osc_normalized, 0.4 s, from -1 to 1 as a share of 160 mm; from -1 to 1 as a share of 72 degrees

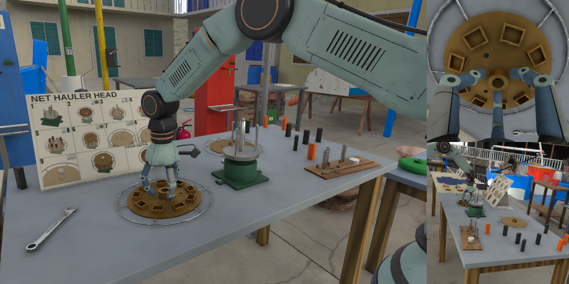R 587 102 24, -1 0 -100, -30 95 0, 49, tips 0 -33 147, 28 16 146, -28 16 146. Base. Camera -1 500 403, 67 -67 -31, -70 -71 2

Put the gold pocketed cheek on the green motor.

[-0.001, 0.003, -0.005, 0.000, 0.000, 0.000, 0.45, 0.000, 0.039, 0.000, -0.027, -0.013, -0.001, 0.027, -0.013, -0.001, 0.000, 0.000, 0.000]
